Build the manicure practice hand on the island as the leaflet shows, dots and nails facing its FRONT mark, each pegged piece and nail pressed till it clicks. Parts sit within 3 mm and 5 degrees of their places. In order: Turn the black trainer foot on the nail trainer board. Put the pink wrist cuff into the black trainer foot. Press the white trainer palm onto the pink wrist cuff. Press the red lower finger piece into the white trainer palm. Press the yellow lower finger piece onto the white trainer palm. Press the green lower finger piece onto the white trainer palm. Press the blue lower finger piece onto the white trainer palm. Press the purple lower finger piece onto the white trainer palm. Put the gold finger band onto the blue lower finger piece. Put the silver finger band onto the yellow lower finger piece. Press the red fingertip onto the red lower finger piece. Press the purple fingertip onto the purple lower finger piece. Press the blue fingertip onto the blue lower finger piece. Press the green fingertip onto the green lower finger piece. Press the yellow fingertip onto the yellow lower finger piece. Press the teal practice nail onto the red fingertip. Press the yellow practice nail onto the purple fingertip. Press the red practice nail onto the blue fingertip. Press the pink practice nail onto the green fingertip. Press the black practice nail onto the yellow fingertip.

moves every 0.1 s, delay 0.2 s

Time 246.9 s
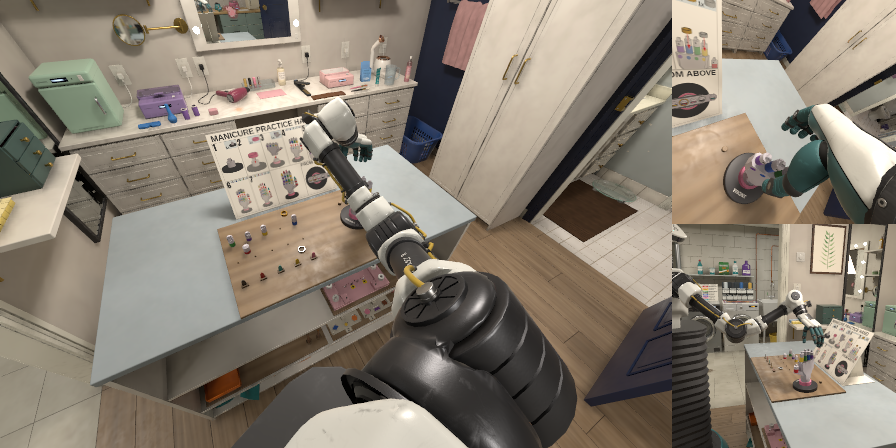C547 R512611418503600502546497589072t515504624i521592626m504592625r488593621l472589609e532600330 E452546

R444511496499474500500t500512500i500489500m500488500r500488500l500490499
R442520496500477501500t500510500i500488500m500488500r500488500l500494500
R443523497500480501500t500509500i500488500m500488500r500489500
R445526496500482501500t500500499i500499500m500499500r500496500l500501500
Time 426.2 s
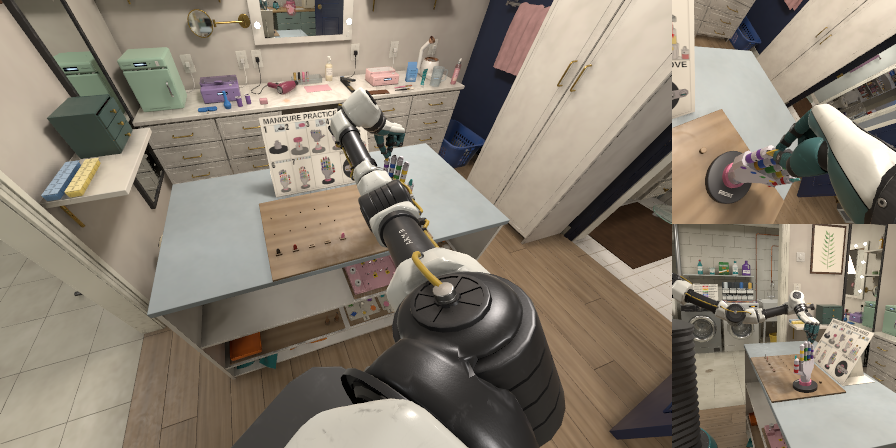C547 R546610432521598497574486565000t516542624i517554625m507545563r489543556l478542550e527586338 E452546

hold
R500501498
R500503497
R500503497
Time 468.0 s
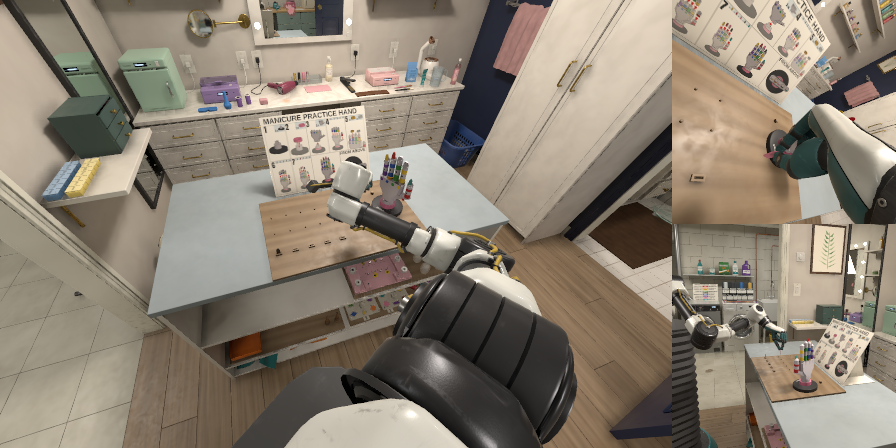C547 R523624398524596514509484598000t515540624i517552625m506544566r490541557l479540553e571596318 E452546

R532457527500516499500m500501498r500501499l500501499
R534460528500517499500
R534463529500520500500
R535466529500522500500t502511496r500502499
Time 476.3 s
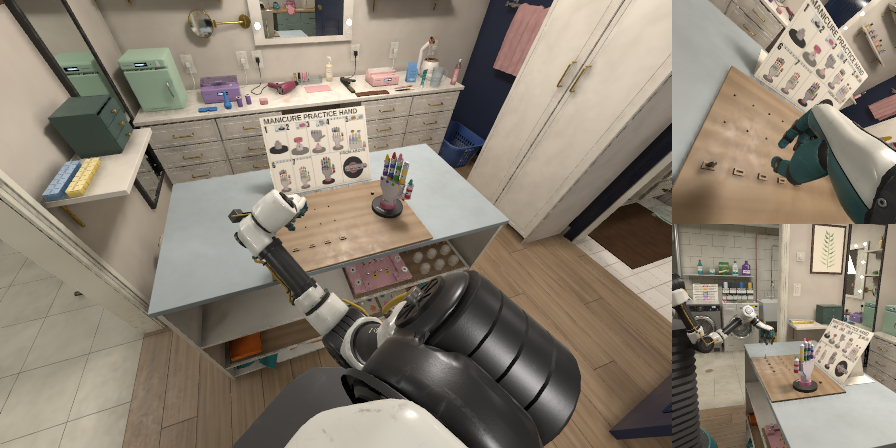C547 R469638376511598515492486599005t515532624i515562626m507544574r490541566l479540559e511629290 E452546

R480529487500491502500
R491522493500493501500
R498511498
hold
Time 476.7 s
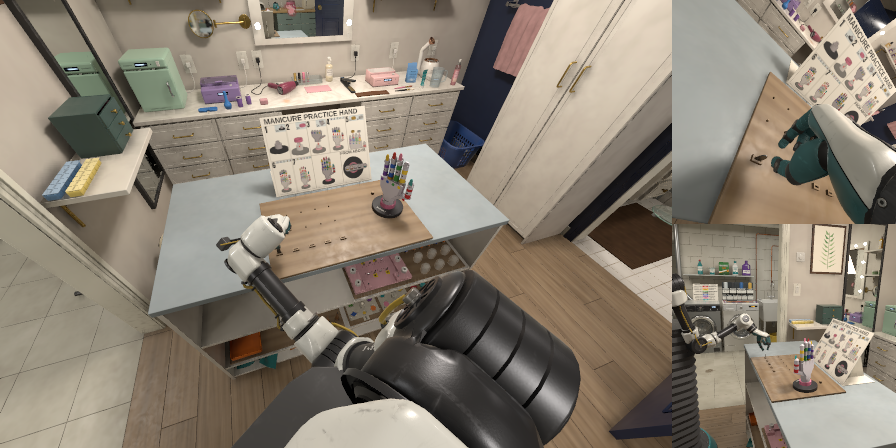C547 R458652370508598516478486597005t515532624i515562626m507544574r490541566l479540559e507631279 E452546

hold
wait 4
R499498500
hold
hold
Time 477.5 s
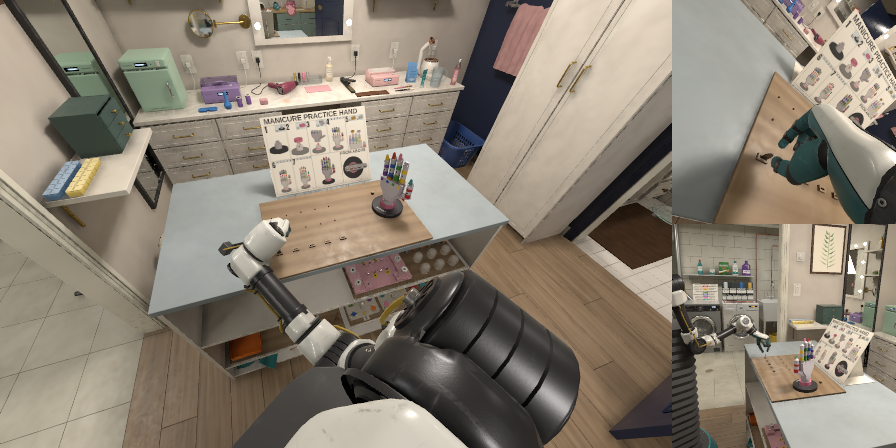C547 R458653370507598516477486596005t515532624i515562626m507544574r490541566l479540559e508631279 E452546

hold
R500503499
R500507500
R501510500
R501509500501500501500
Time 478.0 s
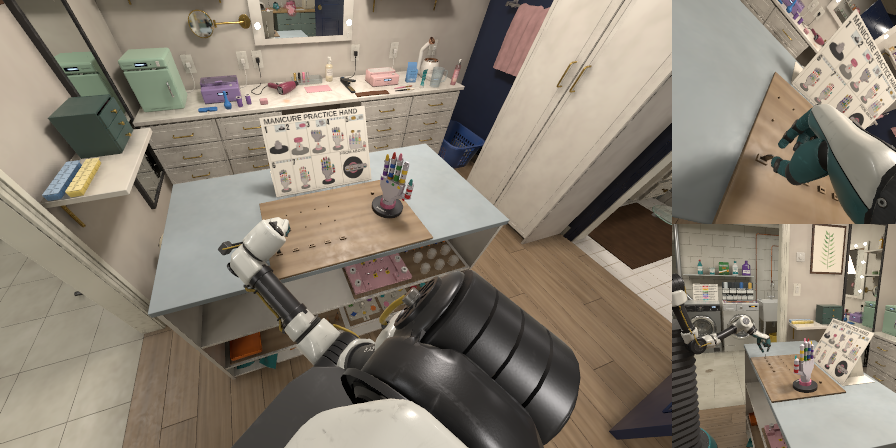C547 R458654370507598516477486596005t515532624i515562626m507544574r490541566l479540559e508631279 E452546

R500506499
hold
hold
R500498499
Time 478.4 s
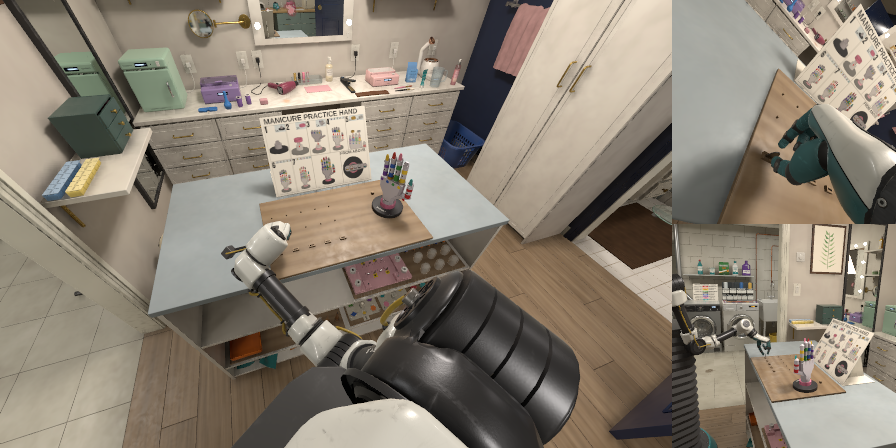C547 R458658371507598517477485596005t515532624i515562626m507544574r490541566l479540559e509632278 E452546

hold
Rt500504500i501494500
hold
Ri501494500
Rt500503500i501494500
Rt499503500i500494499
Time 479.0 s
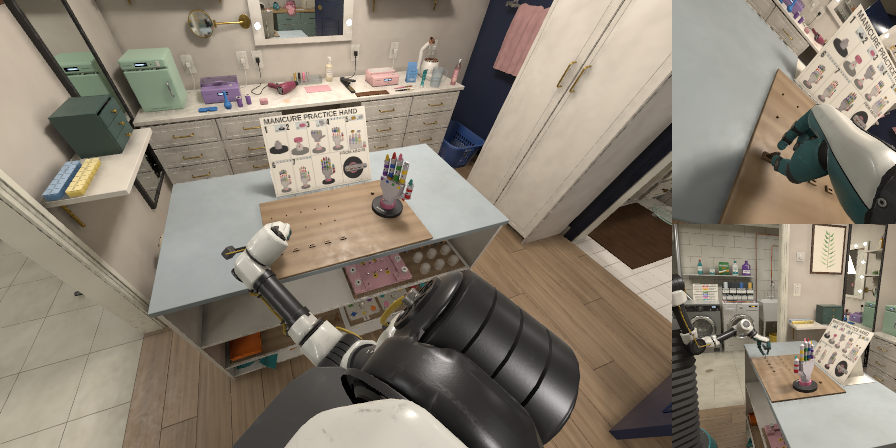C547 R458658371507598517477485596001t515535624i516558626m507544574r490541566l479540559e509632278 E452546

Rt499503500i500495499
Ri500498499
Rt501503499i501495499
R500495499t501507497i501491497m500500498r500500498l500500498
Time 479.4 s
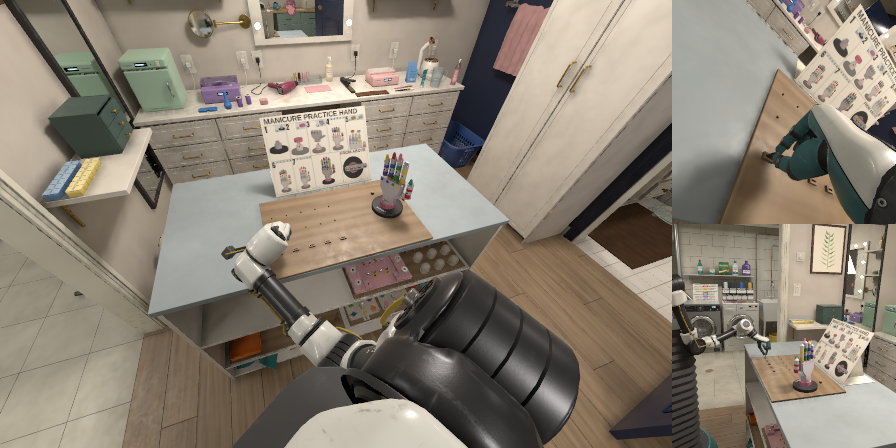C547 R458658371507598517477485596000t515538624i516552626m507544574r490541566l479540559e509632278 E452546

R500489499t501510496i502488495m500500497r500500497
R501480500500501500500i502489496m500500497l501500497
R503471501500504500500t501511496m500500497r500500497
R512463505500507500500m500500497r500500497l501501498
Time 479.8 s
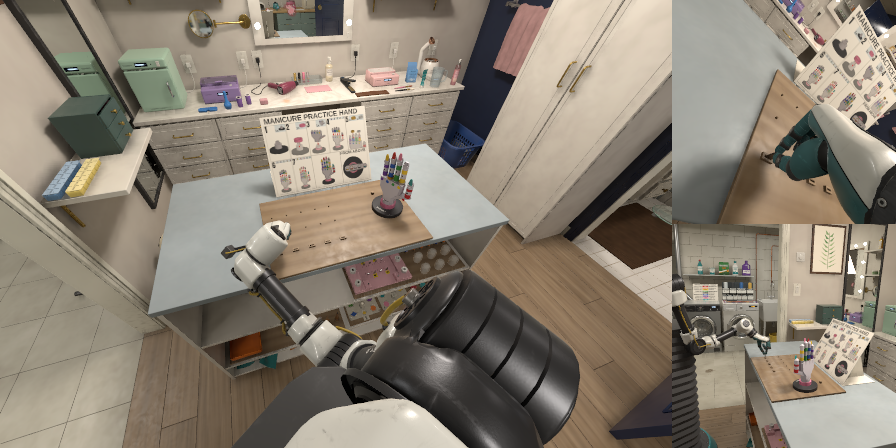C547 R458656371507598517477485596000t515538624i517550625m507544572r490541564l479540558e509632279 E452546

R524460511500510499500m500500497l500500498
R535460517500511499500i502489496m500500497r500500497l500500498
R540463519500511500500
R543465520500512500500t502510497m500500497r500501497l500501498
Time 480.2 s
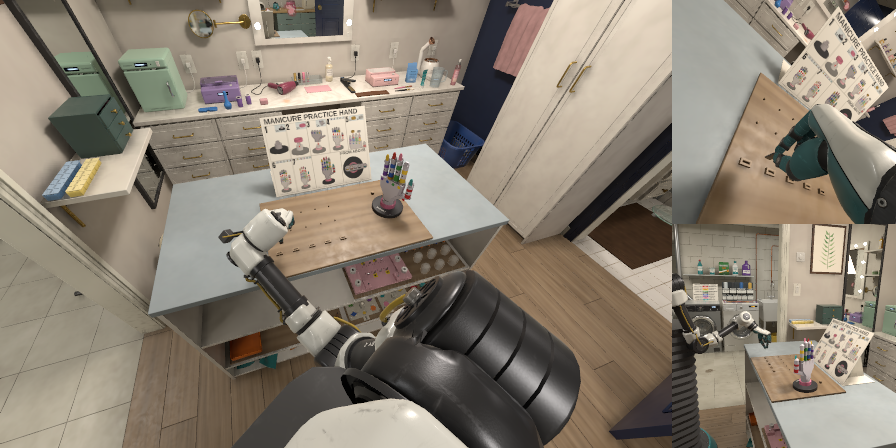C547 R465642374509598516487485598000t515539624i517551625m507544568r490541561l479540555e510630287 E452546

R544466520500513500500
R543467520500513499500
R543469521500513499500i501490496m500501498r499501498l500501498
R544470521500513499500
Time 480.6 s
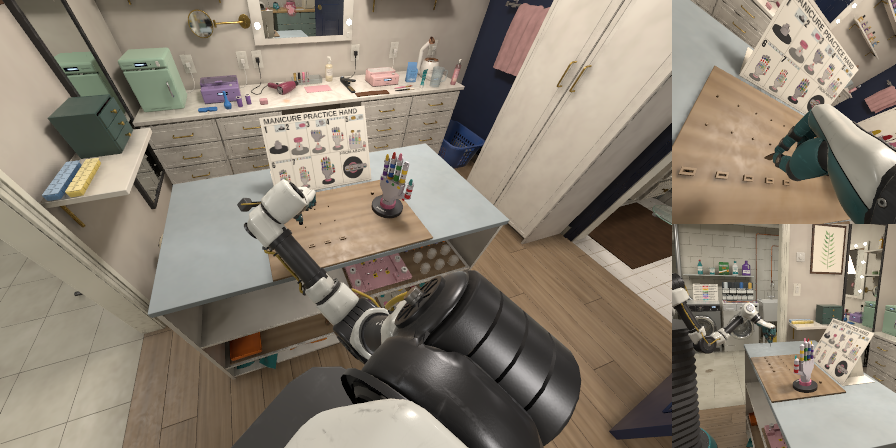C547 R479630381510598515502485599000t515538624i518550625m507544565r490541558l479541553e518627297 E452546

R546470522500513500500
R546471521500512500500
R547472522500511500500
R547474522500511500500
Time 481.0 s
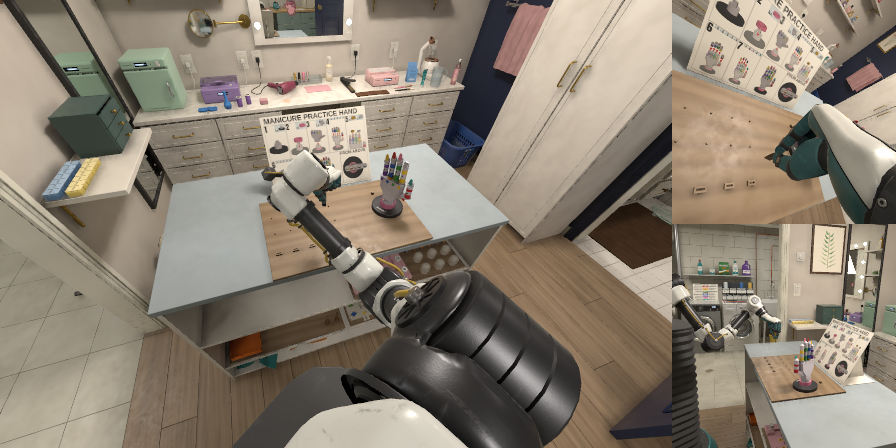C547 R497619390513598513519485597000t515538624i517550625m507545563r490542556l478542551e532620311 E452546

R547475522500511499500
R547477522500512499500
R548477522500513500500
R548479523500515500500
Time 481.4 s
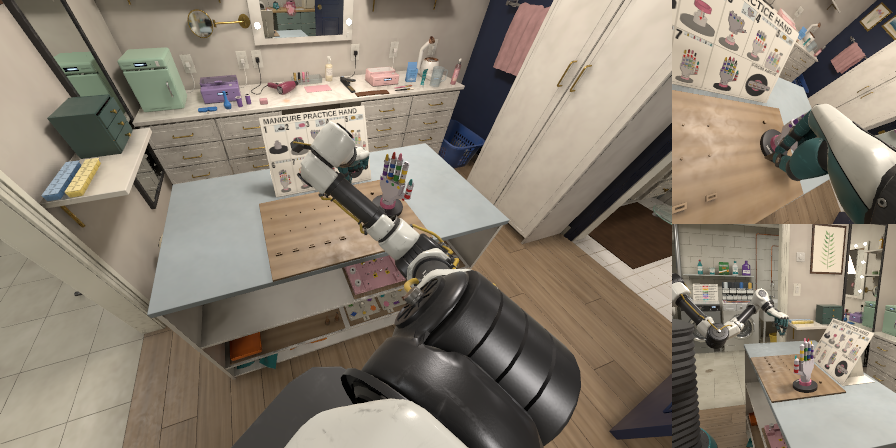C547 R518609400515598510535485592000t515538624i517550625m507545563r490542556l478542551e555601324 E452546

R549479523501516500500
R548482523501515500500
R549483523500513499500
R548488523500513499500
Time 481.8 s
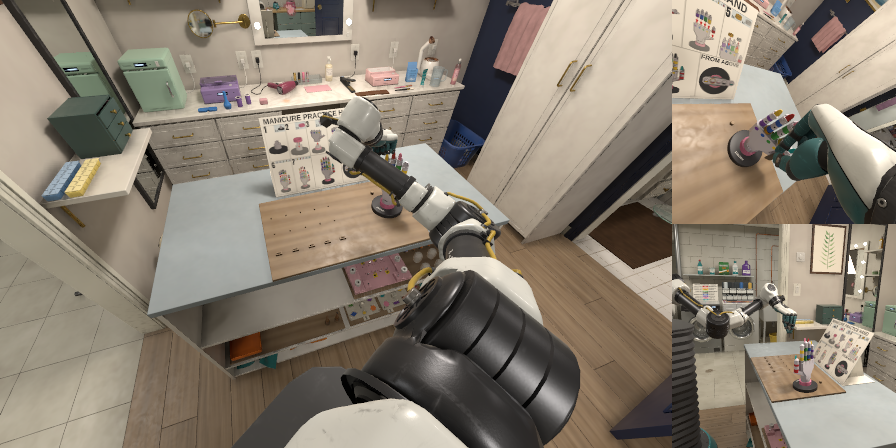C547 R535602408517598507551486585000t515538624i517550625m507545563r490542556l478542551e565588328 E452546

R545493522501514500500
R534502517501513500500
R519510509500509499500
R506512502500505499500
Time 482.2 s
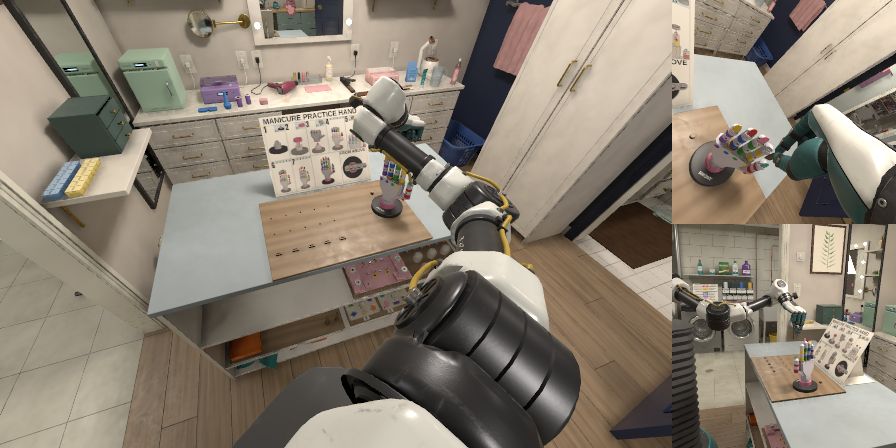C547 R554597417518598504566485574000t515538624i517550625m507545563r490542556l478542551e567580330 E452546

hold
R500501498
hold
hold
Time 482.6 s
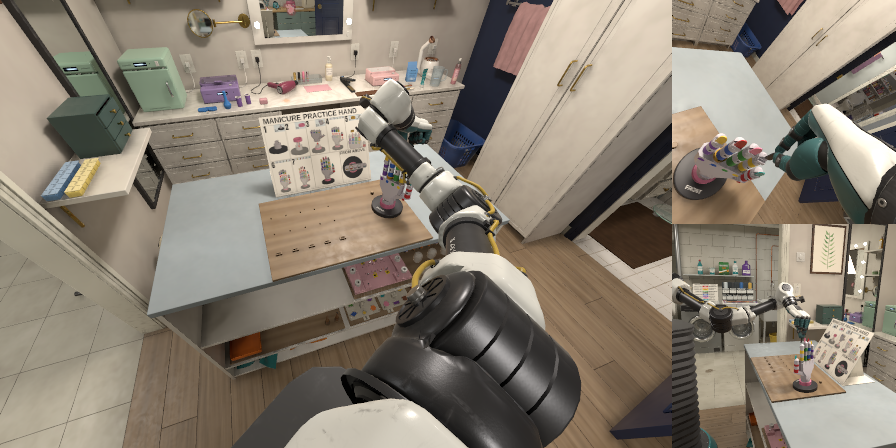C547 R559601420518598502572485567000t515538624i517550625m507545563r490542556l478542551e563584331 E452546

hold
R500502498501501501500
R500505498502503503500
R501507498
